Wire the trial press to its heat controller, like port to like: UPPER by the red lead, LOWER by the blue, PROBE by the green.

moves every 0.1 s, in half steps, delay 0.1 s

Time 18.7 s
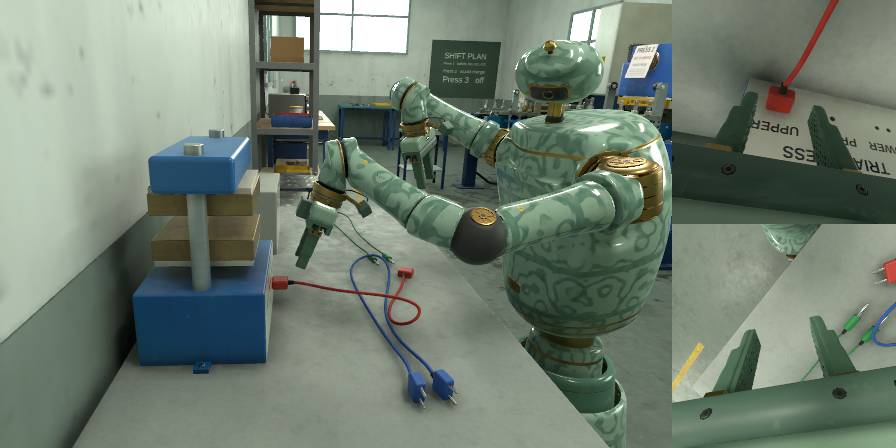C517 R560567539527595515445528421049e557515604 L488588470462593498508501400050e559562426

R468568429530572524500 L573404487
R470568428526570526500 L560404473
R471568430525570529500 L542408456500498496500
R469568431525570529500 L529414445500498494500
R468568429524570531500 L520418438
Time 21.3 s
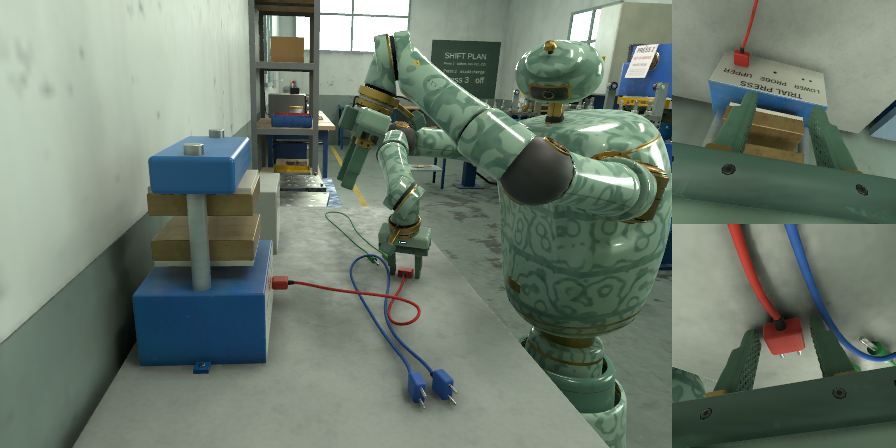C517 R546614509512594533406500534046e544540559 L507547449466594497509500400050e570532407

R503500501500500500490
R502500499500500500490
R500498500500500500490
hold
hold
R503500501
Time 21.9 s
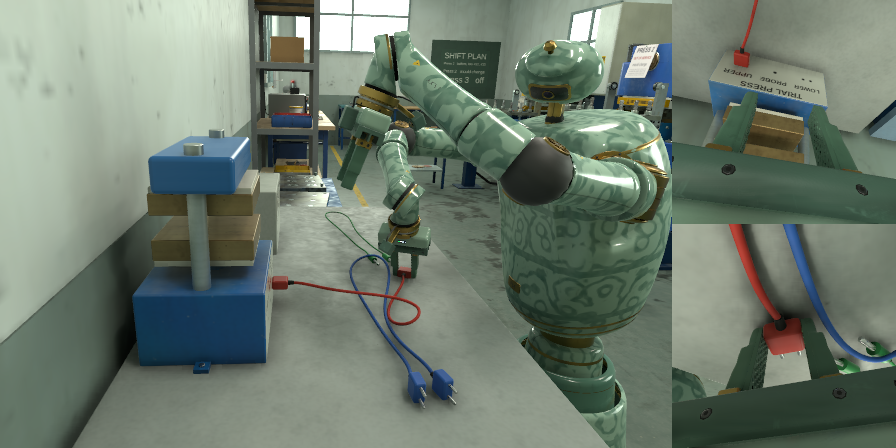C517 R545614509512594533406500534033e544540559 L507547449466594497509500400050e570532407

hold
hold
R502476499 L504520500504484490500
R502452499e502476506 L507544501510468478500e494504507
R500424500 L510566502514452470500e491506510
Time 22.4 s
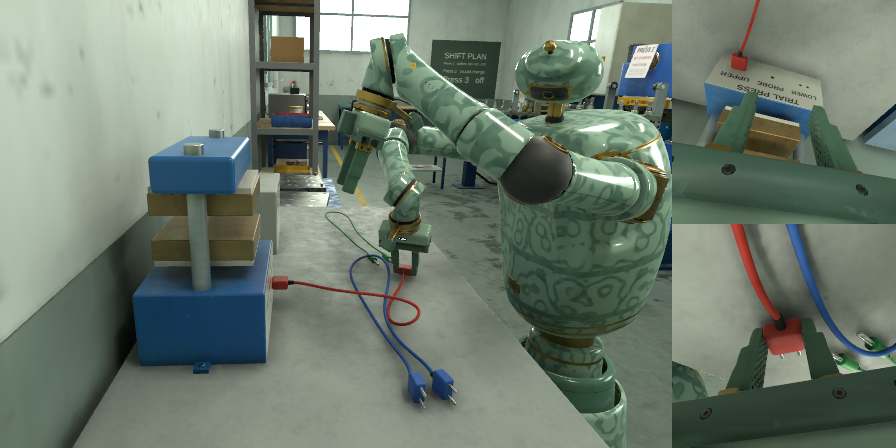C517 R546611509512594532406500534033e544539559 L507550449471596497517502401050e570532407

R499402503502498499500 L512578502515442463500e488506514
R496392506500494500500 L512570502511446465500
R488392512497486499500 L509552501506460474500
R468400526492468497500 L505526502501478487500
R450416540488450496500
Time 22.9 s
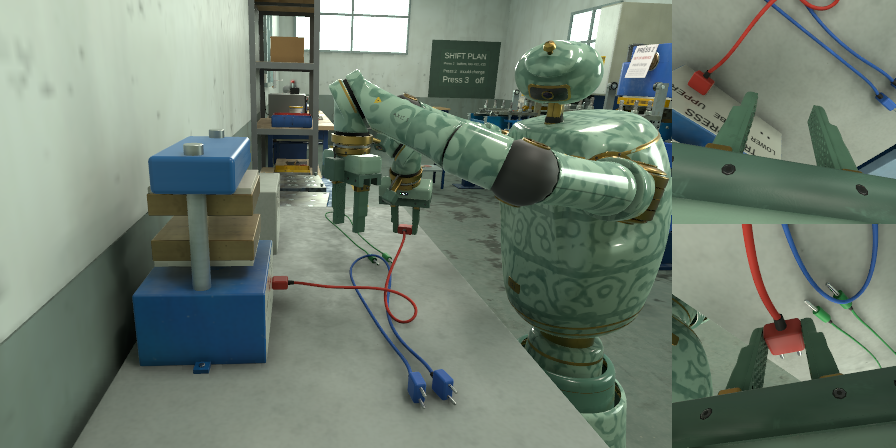C517 R543585511510594532403501526033e547523563 L509567449500600500557500418050e567533410

R437440552484436498500 L503498501500500500500
R429462558485428500500
R426480561487426501500
R426494561491426504500
R425506559493424505500
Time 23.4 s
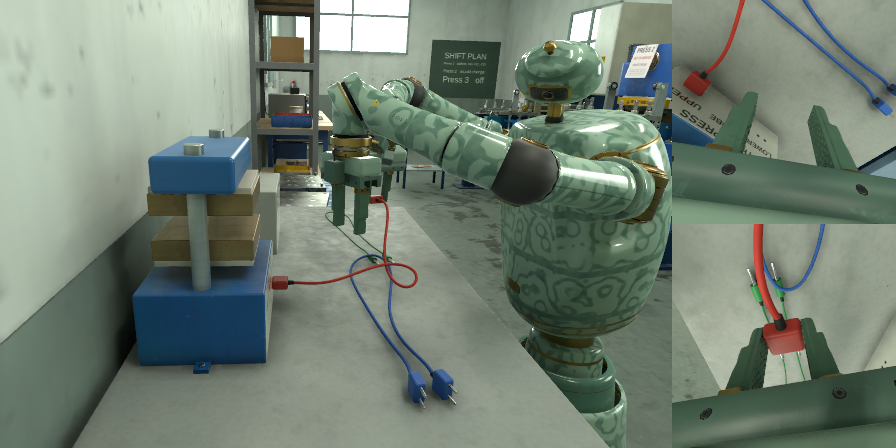C517 R525573525495598520407502465033e551512580 L509567450500600500558500418050e567533411

R425518559497424508500
R425532559498426510500
R425544559500426511500
R425554559504426514500
R427562559504426516500
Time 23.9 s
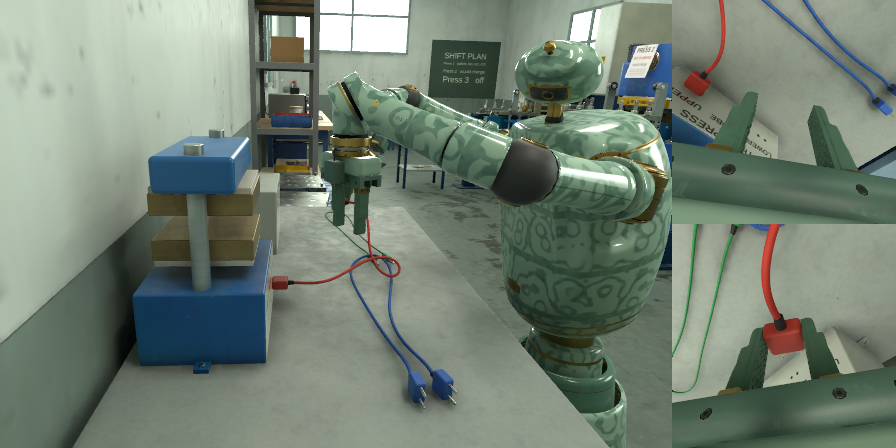C517 R505581541477597508451496413033e553517597 L509567450500600500558500418050e567533411

R426566557507430517500
R426566552509436516500
R433562537507454512500
R439558521504472509500
R451548507502486506500
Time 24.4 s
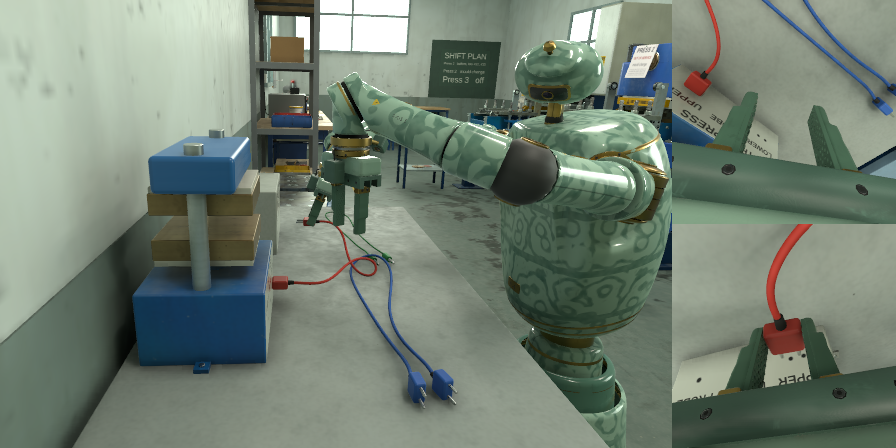C517 R486599554464593498504499400033e553530608 L509567450500600500558500418050e567533411

R463536500502494504500
R481520495
hold
hold
hold
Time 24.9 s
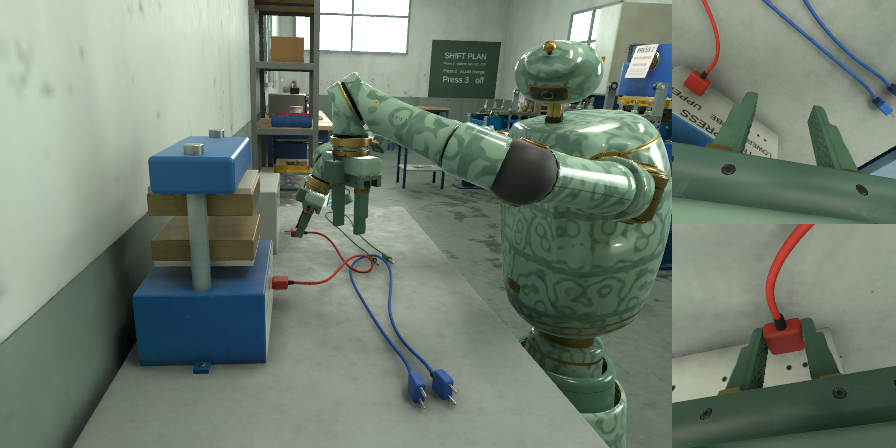C517 R479606554462593497508500400033e550536604 L509567450500600500558500418050e567533411

hold
hold
hold
R502496499
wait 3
R490494496501498502500
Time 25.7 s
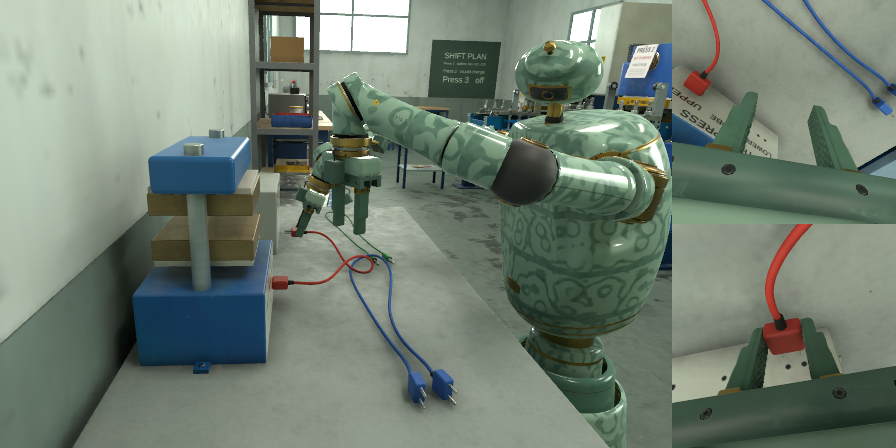C517 R479605554462593497508500400033e550536604 L509567450500600500558500418050e567533411

R479490491500498506500
R474492494
R475496497
R475498497
R472496496
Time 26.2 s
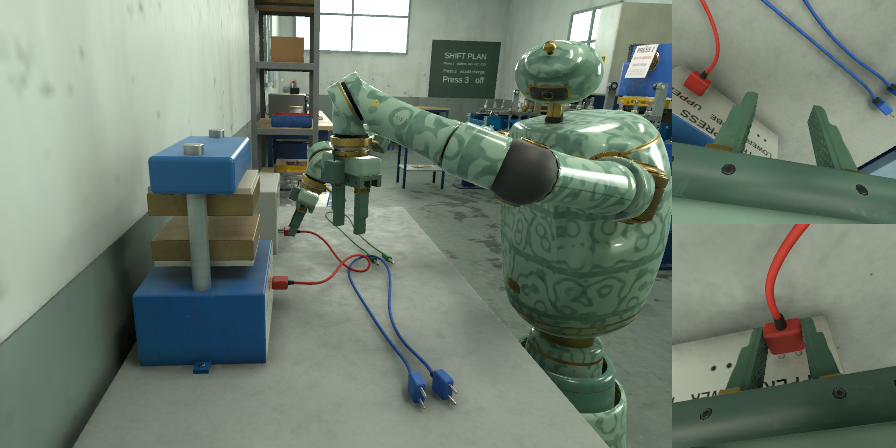C517 R473604553461592497509501400033e548537601 L509567450500600500558500418050e567533411

R472496496
R472496496
hold
hold
R484498498 L497502499
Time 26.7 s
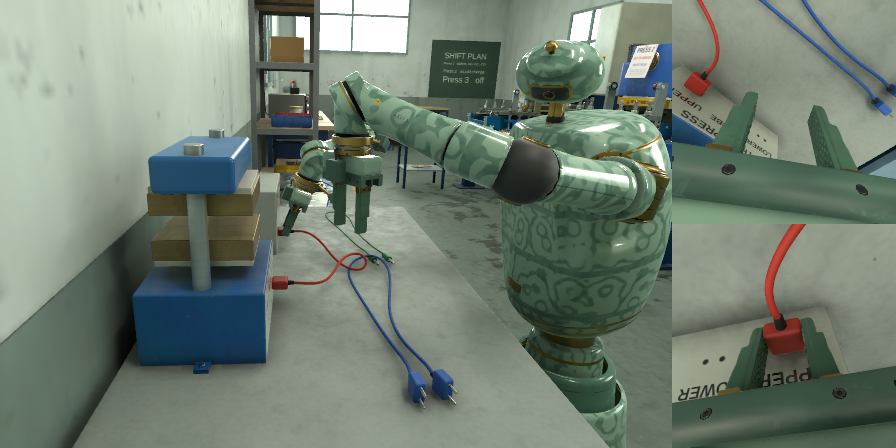C517 R470604553462593498508501400033e547538596 L510567450500600500558500418050e567533411

hold
hold
R495498498499500503500 L505510485502516499497
R504498498500500500500 L513520469503536501493
R506498498 L522530450504554500500
R506498498500500500517 L531536439505568502496
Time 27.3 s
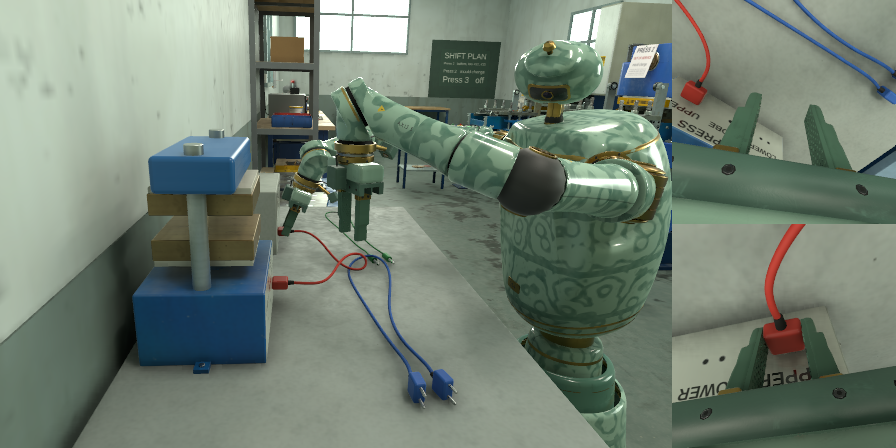C517 R470604553463593498508501400033e547537597 L511570445500600501543501410043e569536407

L534538432505576502500
R504494498 L536538431505576502497
R510476502 L535538433505576502500
R523454503 L535538433504576505500
R545428503 L537538433504576505500
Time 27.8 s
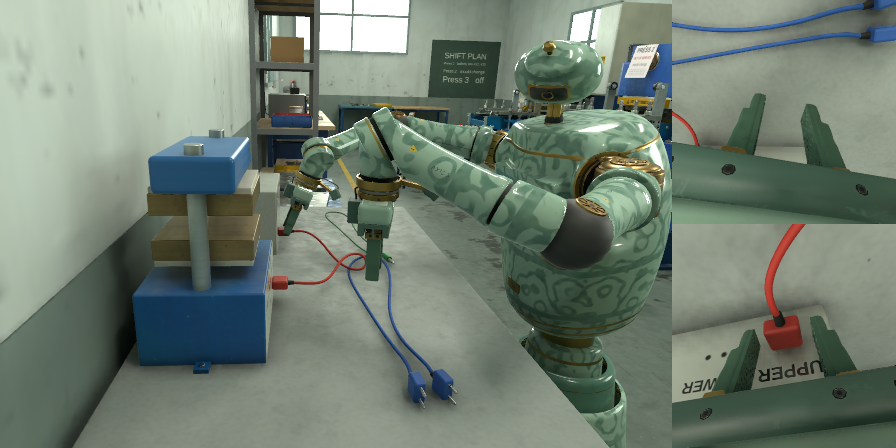C517 R472601553463593498508501400050e547536598 L520580427499600506474506404036e580550394

R567412505 L537538433504578505496e553538467
R585408506499504498500 L535538433503578507500e556528468
R596416508496512495504 L535538433504576509500
R602450505488534488500 L535540433504576509500
R599490504481556480503 L534538436503574507500
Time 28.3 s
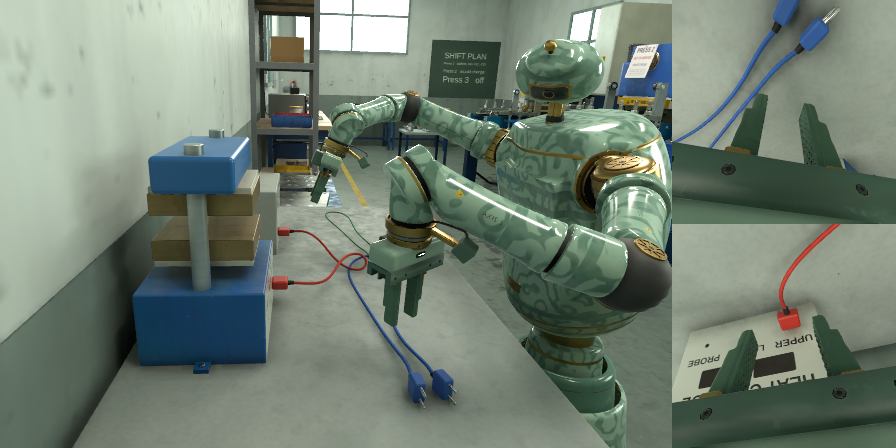C517 R492579554463593498502498400054e557522609 L529591409498599511417505444032e594560385

R585526501479570476500 L527530445503562507500
R572546500480576474504 L521520461502544506500
R565554501484578472500 L511512480499524503500
R563554500487578475503 L504504494498508501500
R561554501490578476500
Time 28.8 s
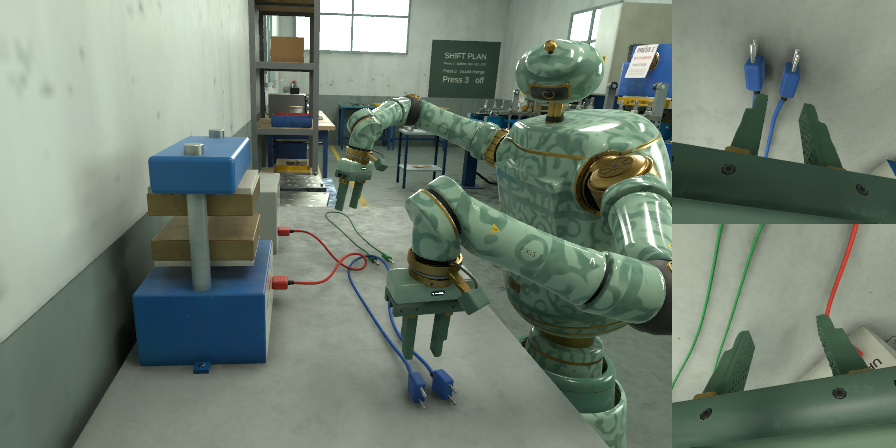C517 R512588554483599499438489422064e559524615 L534597398498599514402500483032e603566382

R559552501493576477500
R550542501496564480500
R539532499498548486500
R521516498501526491500
R508504499501508497503
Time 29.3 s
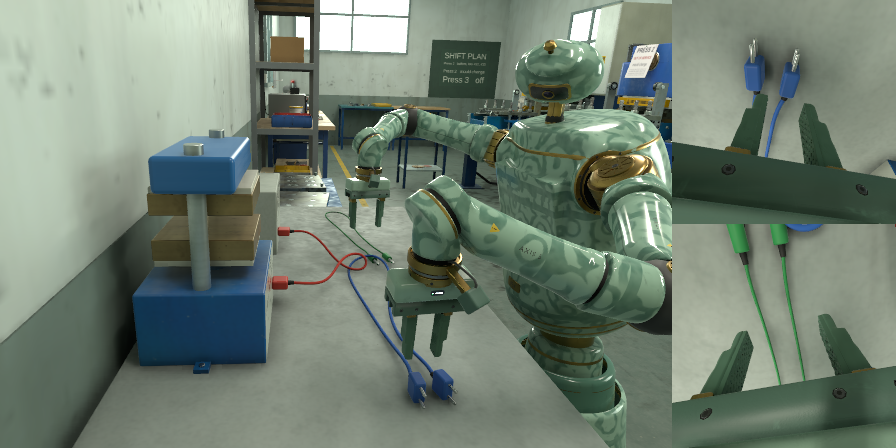C517 R525600554499600500405499469064e558532617 L534597398498599514402500483032e603566382

hold
hold
hold
hold
R506518498500498500496 L500516485498502501500
R509538496500498500493 L502536473
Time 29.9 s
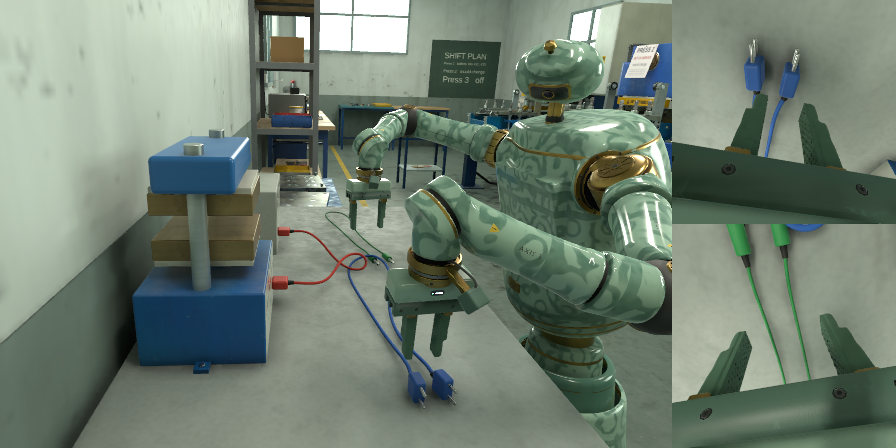C517 R525600554500600500405500470067e558532617 L534597398498599513402500483032e603566382

R511554495500498500500 L500548480497500499500
R511556495500496500500 L500548494
R508550499 L502544504e504532509
R504536500 L502538506
R502520499 L502522504
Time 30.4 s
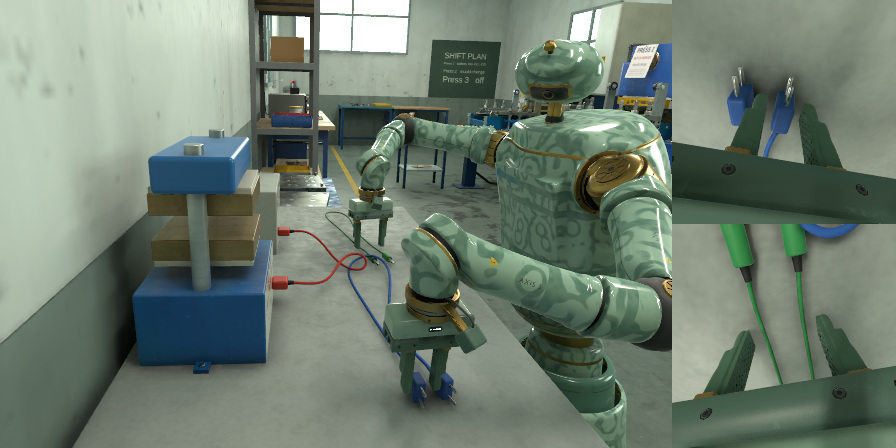C517 R528614553500600500405501468060e556539616 L534610395498599512401500483032e605573383

hold
L500500500
R501498502498500501460 L500500500500500500468
R501498502498500501460
R500498500500500500460
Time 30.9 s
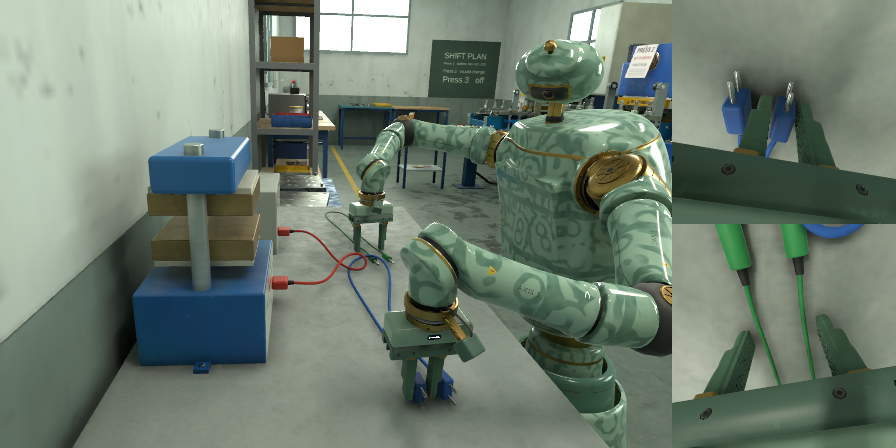C517 R528615553500600500405500468060e556540616 L533612395498599512401500483017e605575384

hold
hold
R503500501500500500464
hold
hold
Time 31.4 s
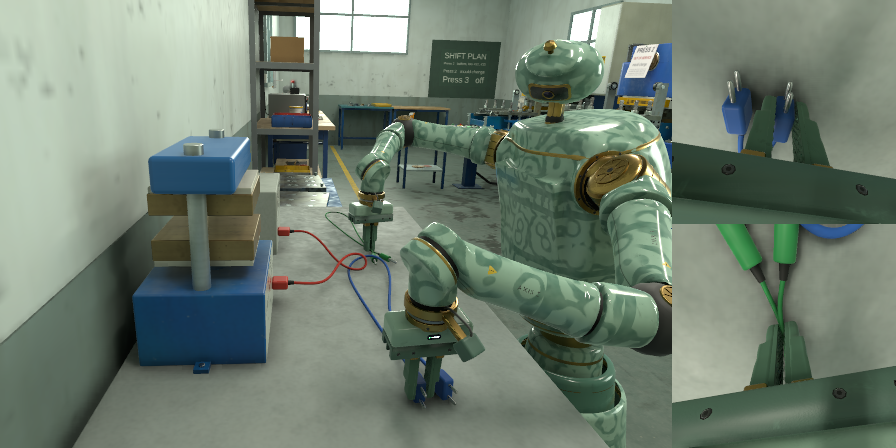C517 R528615553500600500405500468004e556540616 L533612395498599512401500483017e605575384

hold
hold
R491496521500504500500
R482496544500508500500
R472494568500510500500
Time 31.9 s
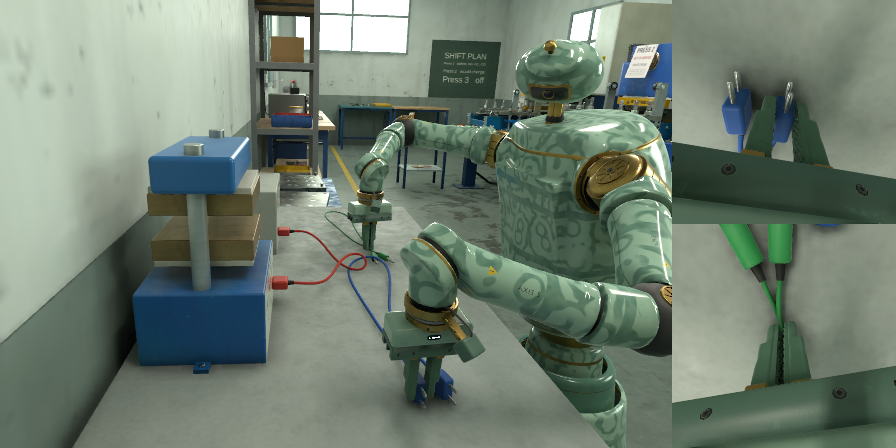C517 R526615555500600500405500469004e557540617 L533612395498599512401500483017e605575384

R466492584501512502500
R464490591501516502500
R465492593501518502500
R468492596500522500500
R473492596500530500500
